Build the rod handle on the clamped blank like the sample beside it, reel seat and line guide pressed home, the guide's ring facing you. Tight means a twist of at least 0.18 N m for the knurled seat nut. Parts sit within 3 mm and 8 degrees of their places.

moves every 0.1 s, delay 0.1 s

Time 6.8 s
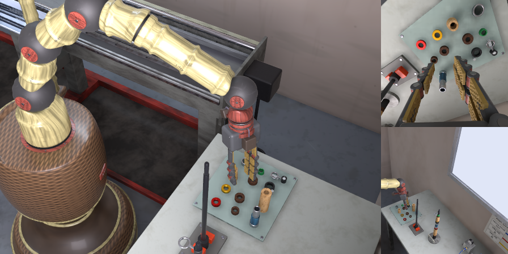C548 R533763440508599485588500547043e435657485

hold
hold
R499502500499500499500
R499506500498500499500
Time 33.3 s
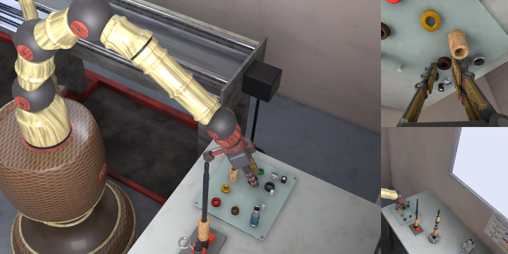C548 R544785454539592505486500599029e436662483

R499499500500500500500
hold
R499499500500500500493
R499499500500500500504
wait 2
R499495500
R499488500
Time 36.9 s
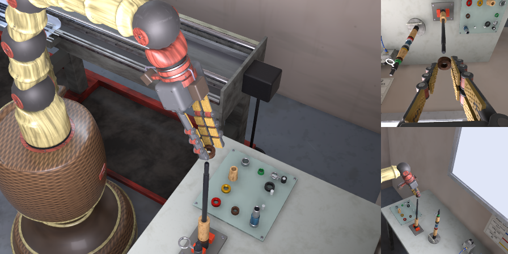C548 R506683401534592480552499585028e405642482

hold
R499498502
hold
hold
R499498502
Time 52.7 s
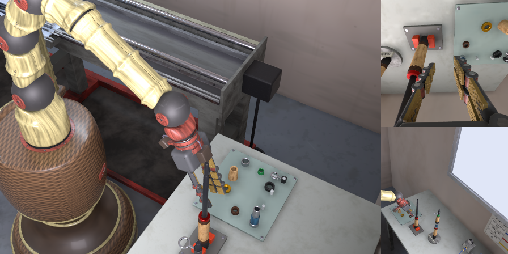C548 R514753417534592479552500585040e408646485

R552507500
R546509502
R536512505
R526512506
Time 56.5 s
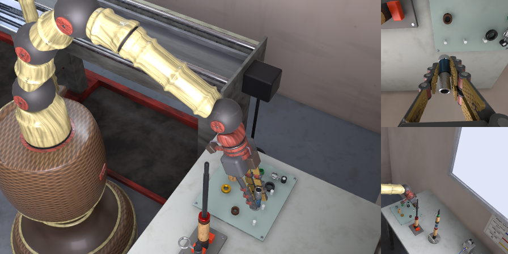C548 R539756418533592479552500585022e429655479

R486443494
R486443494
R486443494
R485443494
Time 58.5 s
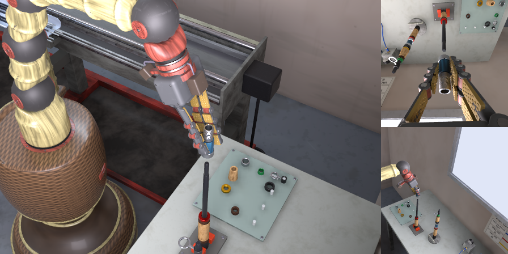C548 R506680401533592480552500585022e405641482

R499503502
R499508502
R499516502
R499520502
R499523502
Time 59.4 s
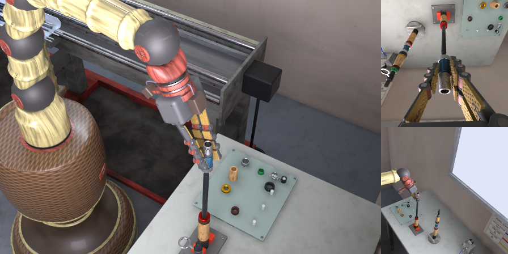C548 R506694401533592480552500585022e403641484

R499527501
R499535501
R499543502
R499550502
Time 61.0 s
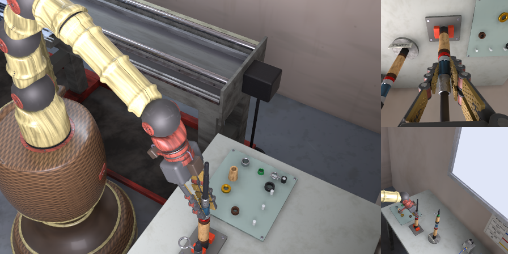C548 R505743401534592479553500585022e407645481

R499517502
R499518502
hold
R499514502
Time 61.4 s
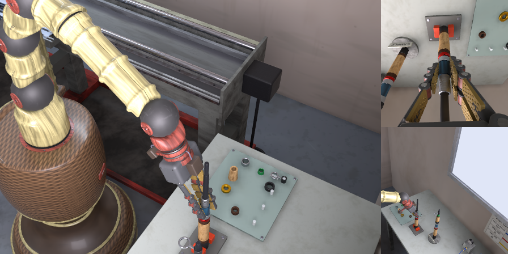C548 R505743401535591478553500585022e407645480

R499508502
R499503502
R499498502
hold
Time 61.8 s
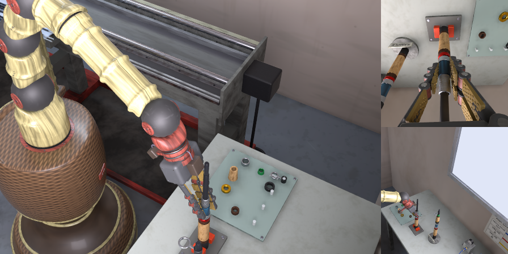C548 R505743401534592479553500585022e407645481

R499497502
hold
hold
R499502502
R499506502
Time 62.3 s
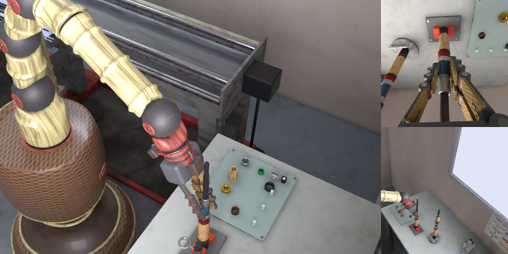C548 R505743401533592479553500585022e407645481

R499511502
R499516502
R499519502
R500522502
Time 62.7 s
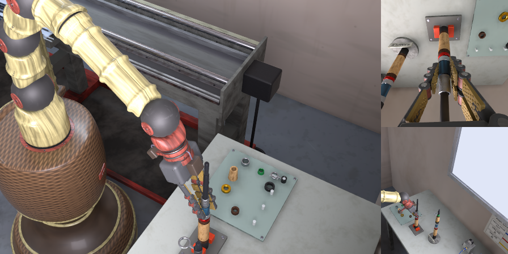C548 R505743401534591479553500585022e407645481

R500524502
hold
R500517502
R500510502
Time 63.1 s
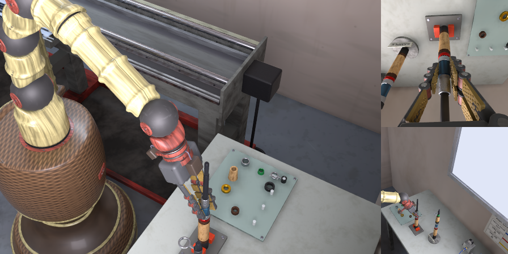C548 R505743401535591478553500585022e407646480

R499503502
R499498502
R499496502
hold
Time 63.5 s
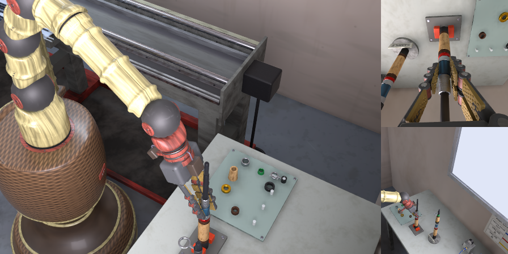C548 R505743401533592479553500585022e407646481

hold
R499495502
R499494502
hold
hold
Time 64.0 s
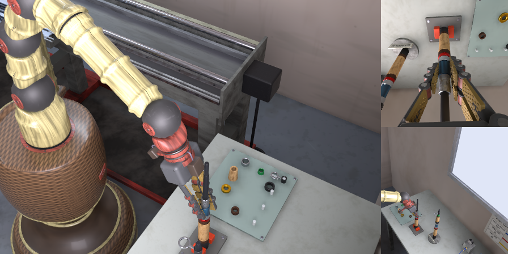C548 R505743401533592479553500585022e407645481

R499498501
hold
R499498501500500500500
hold
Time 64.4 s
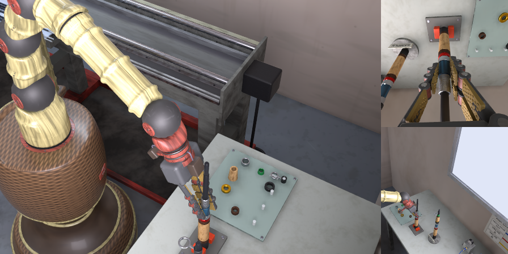C548 R505743401533592479553500585022e407645481

hold
hold
hold
hold
R499498501500500500518
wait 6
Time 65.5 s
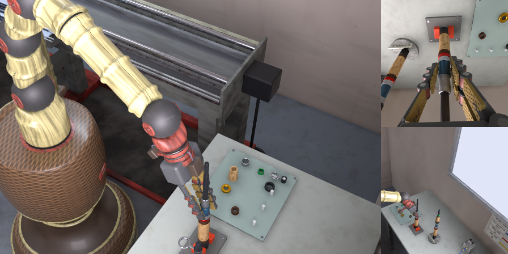C548 R505743401533592479553500585029e407645481

hold
R499498502
R495496504
R489496508
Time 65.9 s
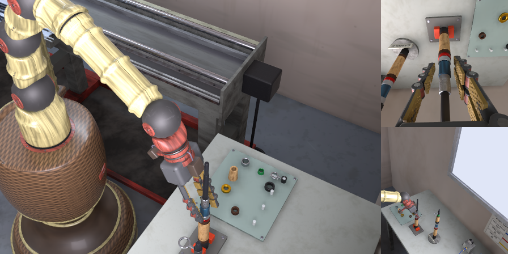C548 R505743401533592479553500585040e406645481

R481498514
R479503522
R491508533
R508513542
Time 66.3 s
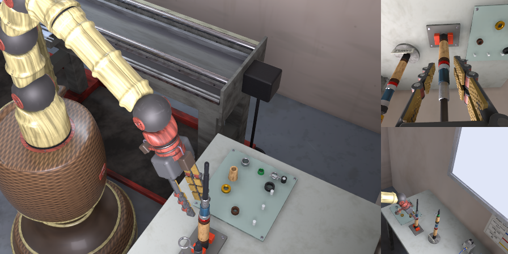C548 R499743406533592479553500585040e401643485

R523517547
R530517547
R532517546
R532515546
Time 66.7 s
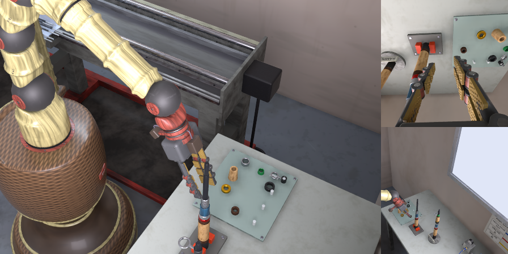C548 R506750424533592479553501585040e403643490

R532516546
R531516546
R531517545
R532517545
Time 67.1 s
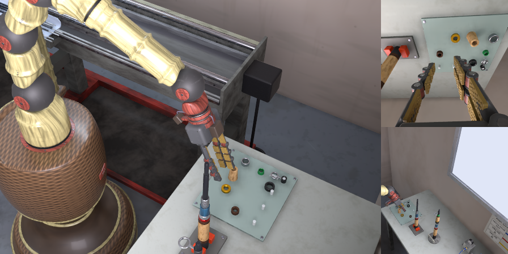C548 R520758443532592479553501585040e411646493

R532518545
R529520543
R524524537
R518528530
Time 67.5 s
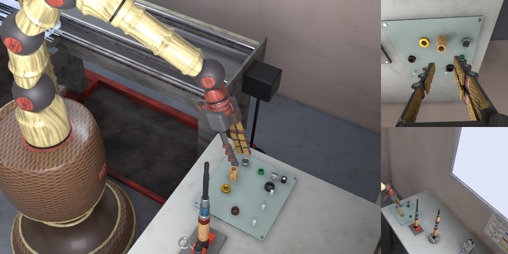C548 R533766461532592479553501585040e421650497

R512527521501499499500
R508522514
R503515508
R501508505
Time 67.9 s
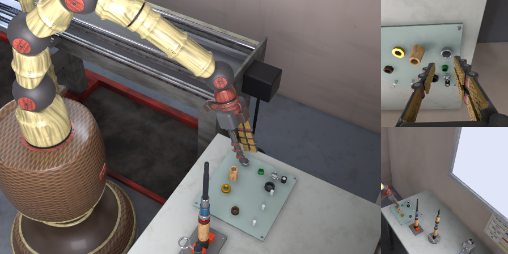C548 R539777471533592479553501585040e430655499

hold
R499500500
hold
hold
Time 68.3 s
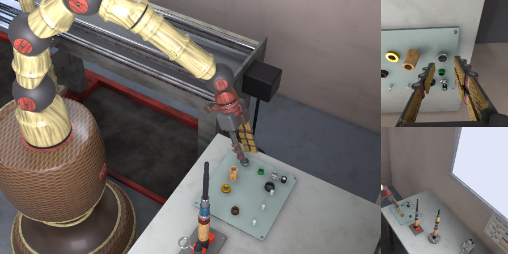C548 R540780473533592479552500585040e431656499

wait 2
R499498498
hold
R499498498
hold
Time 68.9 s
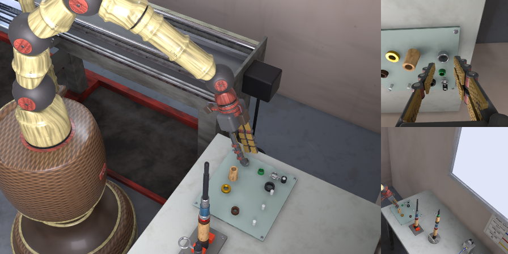C548 R540780473533592480552500585040e431656499

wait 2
R499501499
R498505499
R498509499
R498511499500500500479
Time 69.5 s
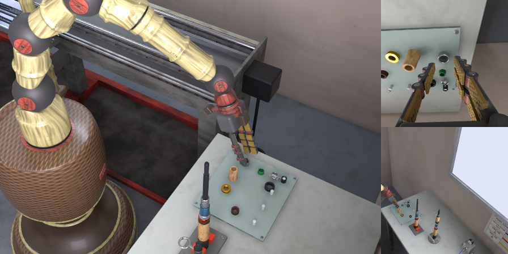C548 R540781472533592480552500585040e432656499

R498510499
R498506499
R499502500500500499500
hold
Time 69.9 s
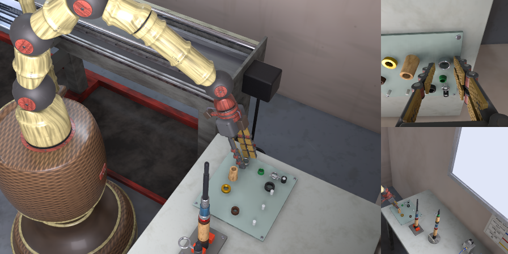C548 R539785472533592480552500585040e433658499

hold
hold
hold
hold
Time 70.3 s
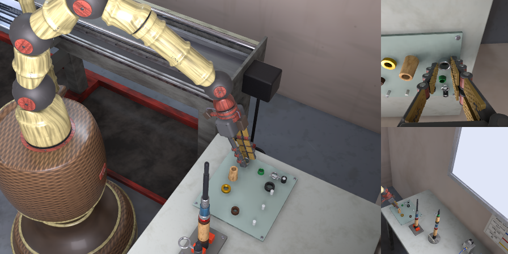C548 R539785472534592480552500585026e433658499

R499494499500500500492
R499488499
R499477499
R498468499
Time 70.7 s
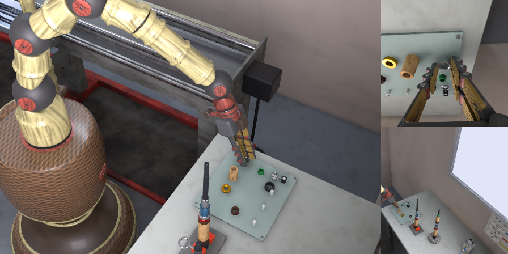C548 R539784472533592480552500585026e432657499

R497457497
R496450493
R493447484
R488450476
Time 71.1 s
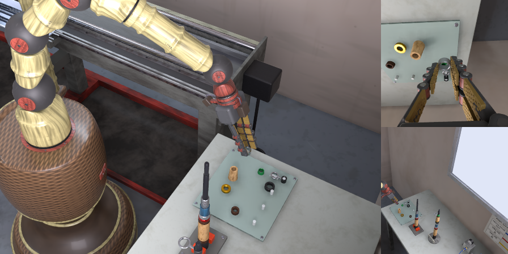C548 R539768471534592479552500585025e425652499

R486451471
R485451469
R485452469
R485452470
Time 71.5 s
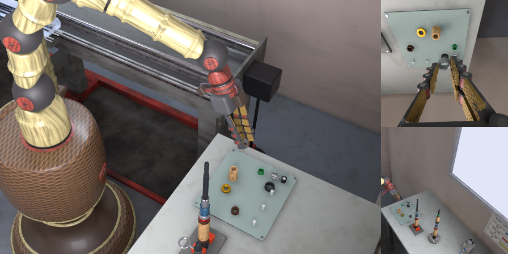C548 R534748460534592480552499585025e415646498

R485452471
R485452470
R486452470
R485452470
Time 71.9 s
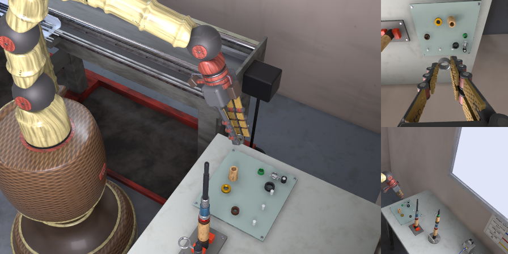C548 R528729448534592480552499585025e408642496

R485452470
R485452470
R485453471
R485452471499501501500
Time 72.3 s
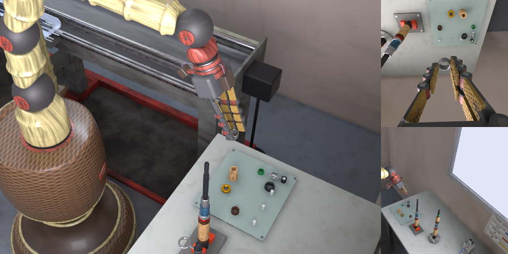C548 R522707434534592480552499585025e403640494

R485452471
R485453470
R484457467
R482462464
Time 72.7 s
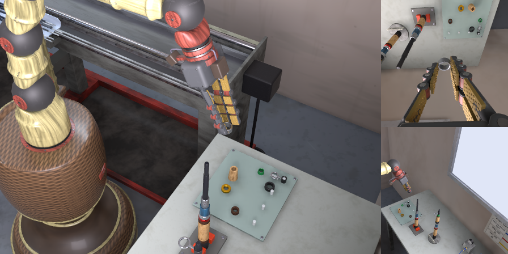C548 R517690424533592480552500585025e404640491

R481475461
R480489460
R483503466
R487511475
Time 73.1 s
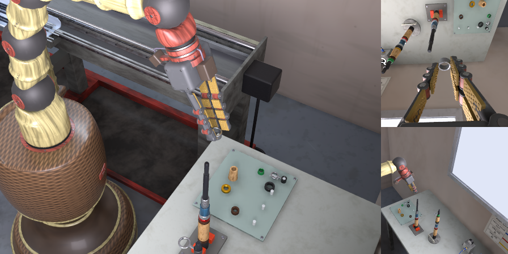C548 R509679408533592480552500585025e406641484

R493520488
R497525498
R499528502
R499530501
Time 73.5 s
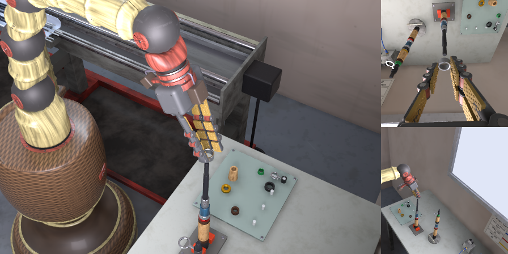C548 R506687401533592480553500585025e405641482

R499535501
R499540501
R499542502
R499540501
